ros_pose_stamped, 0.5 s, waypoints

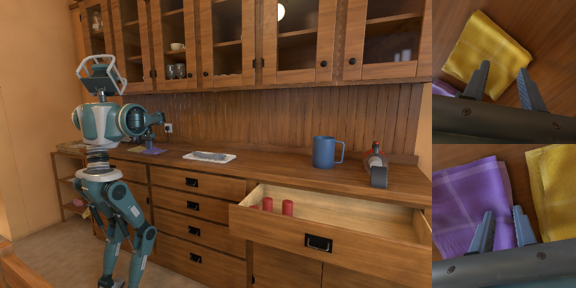R 479 142 210, 0 0 -100, 4 100 0, 26. L 497 306 279, 0 0 -100, 91 42 0, 40. Base. Camera -829 -1259 599, 84 50 -20, 51 -86 -3
right_pose: {position: {x: 0.4794, y: 0.1423, z: 0.2103}, orientation: {x: 0.022, y: 1.000, z: 0.001, w: 0.001}}
right_gripper: {position: 0.0264}
left_pose: {position: {x: 0.4971, y: 0.3062, z: 0.2792}, orientation: {x: 0.539, y: 0.842, z: -0.001, w: 0.003}}
left_gripper: {position: 0.0399}
base: {forward: 0.0000, left: 0.0000, turn_left: 0.000}

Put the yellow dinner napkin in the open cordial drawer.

right_pose: {position: {x: 0.4792, y: 0.1424, z: 0.2089}, orientation: {x: 0.022, y: 1.000, z: 0.000, w: -0.001}}
left_pose: {position: {x: 0.4781, y: 0.3174, z: 0.2746}, orientation: {x: 0.285, y: 0.958, z: 0.000, w: 0.001}}
base: {forward: 0.0000, left: 0.0001, turn_left: 0.000}
